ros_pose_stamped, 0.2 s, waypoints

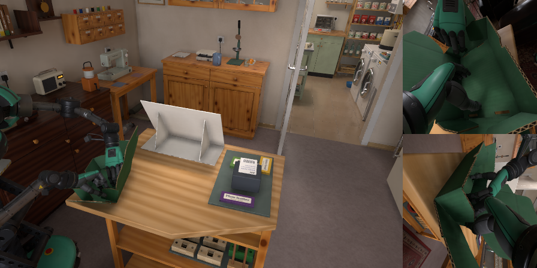R 530 -109 45, 67 -15 -73, 24 97 3, 0, tips 14 41 124, 24 52 125, 6 53 125, -10 43 56, -22 42 51. L 544 29 17, 11 0 -99, -9 100 -1, 80, tips 15 1 125, 20 -93 126, 4 -94 125, -13 -95 122, -26 -94 107. Base. Camera 801 -951 791, 11 86 -49, 99 -11 3
right_pose: {position: {x: 0.5299, y: -0.1089, z: 0.0454}, orientation: {x: 0.118, y: 0.922, z: -0.032, w: 0.367}}
right_gripper: {position: 0.0000}
right_thumb: {thumb_x: 0.0135, thumb_y: 0.0405, thumb_z: 0.1238}
right_index: {index_x: 0.0238, index_y: 0.0521, index_z: 0.1245}
right_middle: {middle_x: 0.0063, middle_y: 0.0529, middle_z: 0.1245}
right_ring: {ring_x: -0.0098, ring_y: 0.0429, ring_z: 0.0561}
right_little: {little_x: -0.0220, little_y: 0.0421, little_z: 0.0508}
left_pose: {position: {x: 0.5438, y: 0.0292, z: 0.0169}, orientation: {x: -0.043, y: 0.998, z: -0.003, w: 0.053}}
left_gripper: {position: 0.0795}
left_thumb: {thumb_x: 0.0152, thumb_y: 0.0007, thumb_z: 0.1245}
left_index: {index_x: 0.0203, index_y: -0.0933, index_z: 0.1255}
left_middle: {middle_x: 0.0040, middle_y: -0.0944, middle_z: 0.1253}
left_ring: {ring_x: -0.0126, ring_y: -0.0952, ring_z: 0.1218}
left_little: {little_x: -0.0257, little_y: -0.0944, little_z: 0.1071}
base: {forward: 0.0000, left: 0.0000, turn_left: 0.000}

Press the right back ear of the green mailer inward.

right_pose: {position: {x: 0.5305, y: -0.1018, z: 0.0390}, orientation: {x: 0.181, y: 0.930, z: -0.051, w: 0.317}}
right_thumb: {thumb_x: 0.0231, thumb_y: 0.0702, thumb_z: 0.1087}
right_index: {index_x: 0.0206, index_y: 0.0402, index_z: 0.1189}
right_middle: {middle_x: 0.0047, middle_y: 0.0381, middle_z: 0.1166}
right_ring: {ring_x: -0.0099, ring_y: 0.0431, ring_z: 0.0560}
right_little: {little_x: -0.0216, little_y: 0.0421, little_z: 0.0507}
left_pose: {position: {x: 0.5437, y: 0.0316, z: -0.0049}, orientation: {x: -0.041, y: 0.998, z: -0.011, w: 0.046}}
left_gripper: {position: 0.0647}
left_thumb: {thumb_x: 0.0174, thumb_y: -0.0087, thumb_z: 0.1256}
left_index: {index_x: 0.0220, index_y: -0.0889, index_z: 0.1259}
left_middle: {middle_x: 0.0040, middle_y: -0.0935, middle_z: 0.1254}
left_ring: {ring_x: -0.0127, ring_y: -0.0953, ring_z: 0.1218}
left_little: {little_x: -0.0300, little_y: -0.0983, little_z: 0.1055}
base: {forward: 0.0000, left: -0.0001, turn_left: 0.000}
